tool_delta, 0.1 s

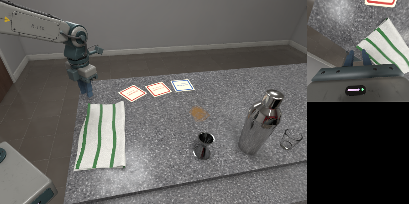R -245 449 612, 1 100 1, 82 0 -57, 25. Camera 518, 2 63 78, 100 -3 0

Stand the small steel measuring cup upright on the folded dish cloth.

R501501497500500500500
